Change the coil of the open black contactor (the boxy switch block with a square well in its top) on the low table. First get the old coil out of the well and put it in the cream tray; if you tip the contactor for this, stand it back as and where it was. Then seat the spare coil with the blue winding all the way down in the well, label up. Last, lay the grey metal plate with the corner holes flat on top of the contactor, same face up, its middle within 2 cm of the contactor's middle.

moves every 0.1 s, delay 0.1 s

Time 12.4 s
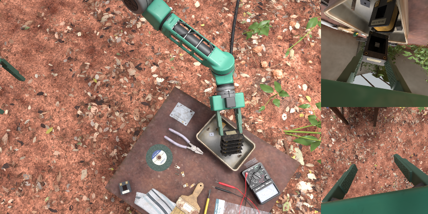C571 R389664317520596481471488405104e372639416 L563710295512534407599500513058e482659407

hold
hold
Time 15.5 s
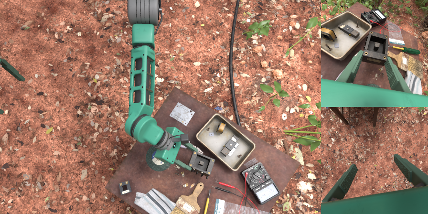C571 R389664317520596481471488405104e372639416 L529718274571562466460496408058e487657388

L499526501
L500516501
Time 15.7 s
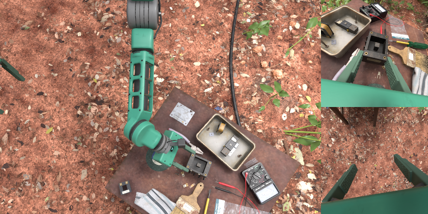C571 R389664317520596481471488405104e372639416 L528724273571562467459500409058e487657385

L501507500500500500510
hold
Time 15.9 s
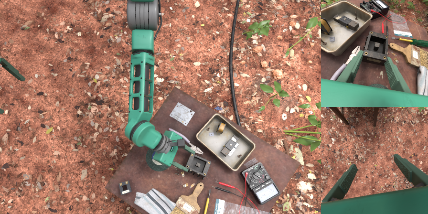C571 R389664317520596481471488405104e372639416 L529727274571562467458500409058e487657384

hold
L500500500
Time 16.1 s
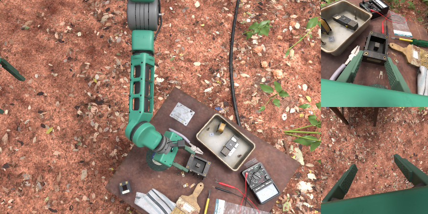C571 R389664317520596481471488405104e372639416 L529727273571562467458500409059e487657383

hold
hold
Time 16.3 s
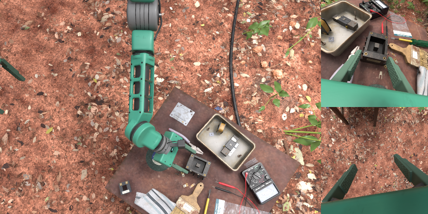C571 R389664317520596481471488405104e372639416 L529727273571562467458500409068e487657383

hold
hold
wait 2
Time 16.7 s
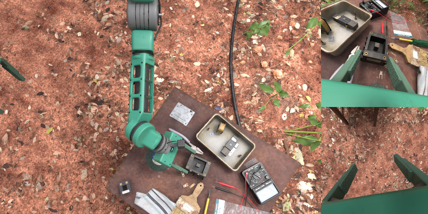C571 R389664317520596481471488405104e372639416 L529727273571562467458500409068e487657383

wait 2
L499494501
L496486501500500500484
L489475499500502500500
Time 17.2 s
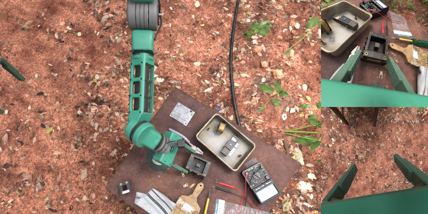C571 R389664317520596481471488405104e372639416 L529727274571562467458500409068e487657384

L481470496500506500500
L467478488500513500500
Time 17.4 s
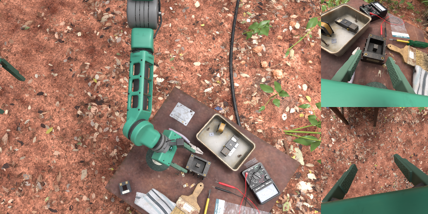C571 R389664317520596481471488405104e372639416 L527722274571562466458500409068e486657386

L455492481501519500500
L448499477500522500500
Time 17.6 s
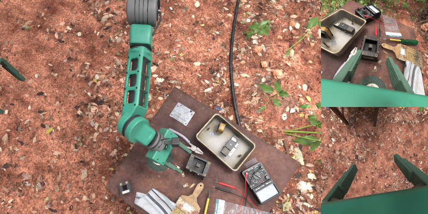C571 R389664317520596481471488405104e372639416 L521716272568562461450500413062e486657388

L446500476500523500500
L446501477500523500500
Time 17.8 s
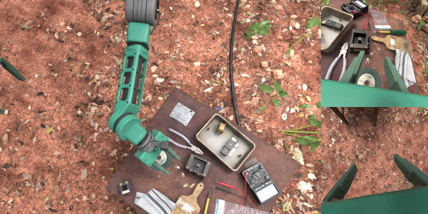C571 R389664317520596481471488405104e372639416 L510716267561562451437500422052e485657389

L446501478500523500500
L445500478500523500500
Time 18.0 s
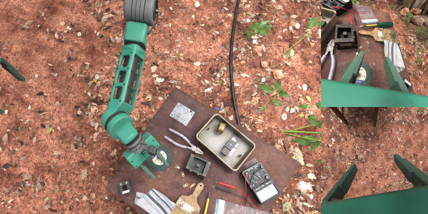C571 R389664317520596481471488405104e372639416 L498716262552562442426501433052e484657390

L445501478500523501500
L448502479500522501500
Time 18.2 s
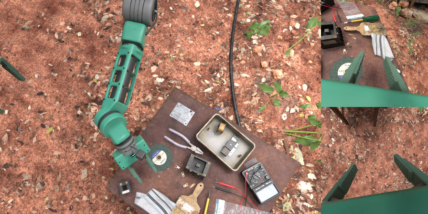C571 R389664317520596481471488405104e372639416 L487717258543562434416501446052e484657389

L453505482500520501500
L469511488500513500500
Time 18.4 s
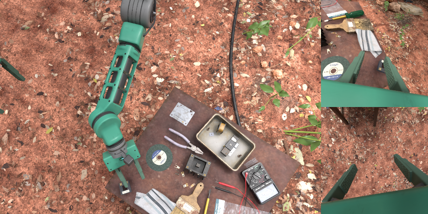C571 R389664317520596481471488405104e372639416 L476717254531562428408500460052e483657388

L485514494500507501500
L496513499
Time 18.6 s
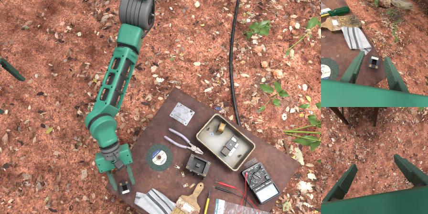C571 R389664317520596481471488405104e372639416 L468719251524562426405501470052e482656386

L501506500
L501502500
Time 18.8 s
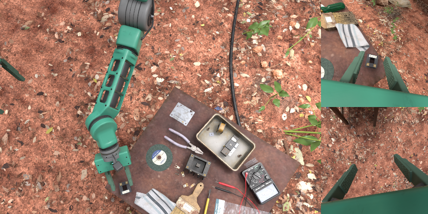C571 R389664317520596481471488405104e372639416 L467722251521563425404500473052e481656385

hold
hold
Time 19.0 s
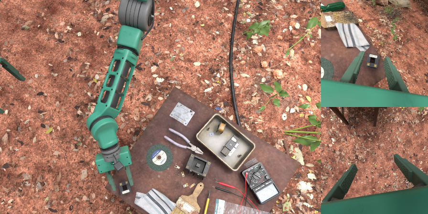C571 R389664317520596481471488405104e372639416 L467722251521563425404500473052e481656385

hold
hold
L501503499
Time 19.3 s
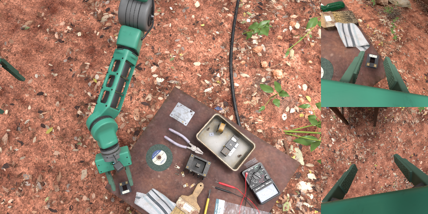C571 R389664317520596481471488405104e372639416 L467722251521563425404500473052e481656385

L501507496
L501513493500499500500
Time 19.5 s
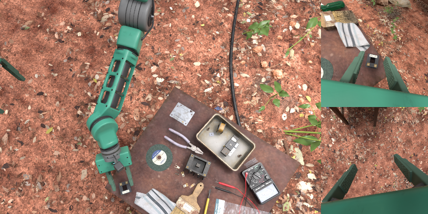C571 R389664317520596481471488405104e372639416 L467723250521563425404500473052e481656385

L501516491
L501515493
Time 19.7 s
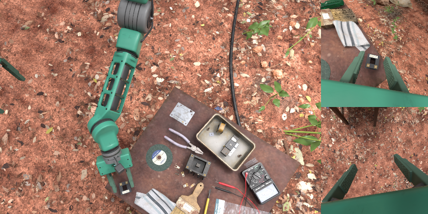C571 R389664317520596481471488405104e372639416 L468726249522563425404500472052e481656382

L501513496500500500483
L500509499
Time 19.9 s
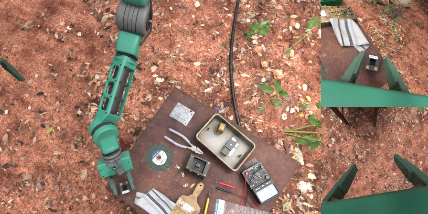C571 R389664317520596481471488405104e372639416 L468729247522563425404500472052e480656380

L500505501
hold
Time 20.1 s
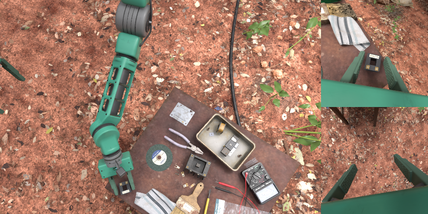C571 R389664317520596481471488405104e372639416 L468731247522563425404500472049e480655378

L500500500
hold
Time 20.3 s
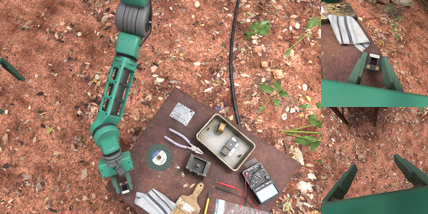C571 R389664317520596481471488405104e372639416 L468731247522563425404500472038e480656378

L500500499500500500495
hold
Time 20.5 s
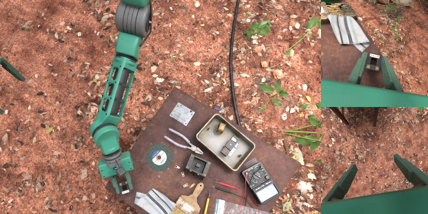C571 R389664317520596481471488405104e372639416 L468731247522563425404500472037e480656378

hold
hold
L500492501
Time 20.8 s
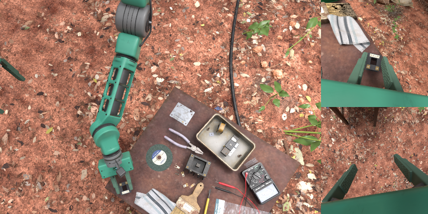C571 R389664317520596481471488405104e372639416 L468731247522563425404500472037e480655378

L499483502
L499468503
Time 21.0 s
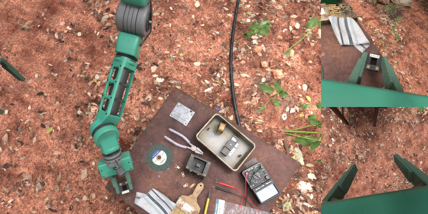C571 R389664317520596481471488405104e372639416 L468729247522563425404500472037e480656379

L504459506500497499500
L520460509500490500500
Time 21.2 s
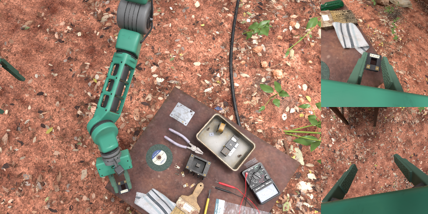C571 R389664317520596481471488405104e372639416 L468722248522563425404500471037e480656381

L538471513500483500500
L552485515500478500500
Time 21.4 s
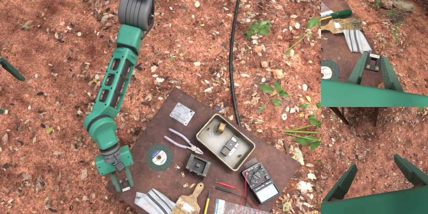C571 R389664317520596481471488405104e372639416 L473714250528563428407500463037e481656384

L558494516500474499500
L559500516500473499500
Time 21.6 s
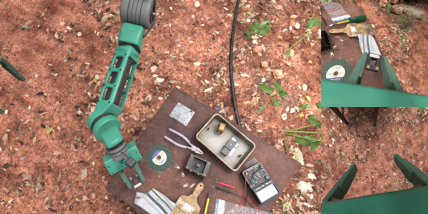C571 R389664317520596481471488405104e372639416 L484711253539563433414499449037e483656386

L558500517500473499500
L558500518500473499500
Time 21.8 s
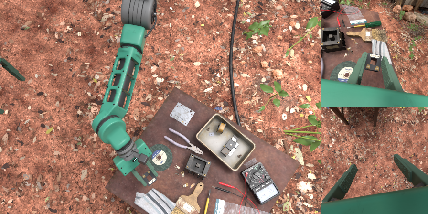C571 R389664317520596481471488405104e372639416 L496711257552563442425500434037e483655385

L559500518500474499500
L559502519500477500500
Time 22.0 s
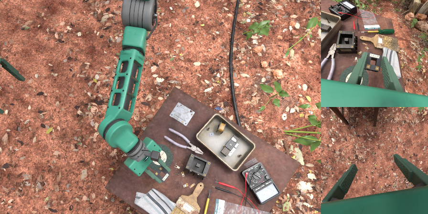C571 R389664317520596481471488405104e372639416 L508711260562562452439500421037e484655383

L558502518500481500500
L555504517500489500500
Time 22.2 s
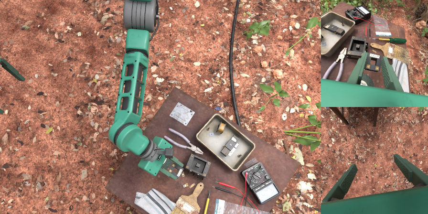C571 R389664317520596481471488405104e372639416 L520711264568563462452500412037e485654381

L550505515
L534509511500499499500
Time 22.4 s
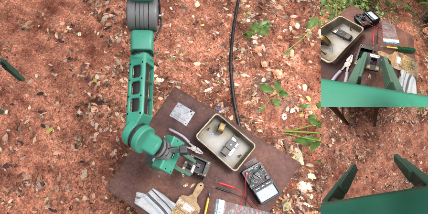C571 R389664317520596481471488405104e372639416 L531712267570563467458500409037e487654380

L516512506
L503510501
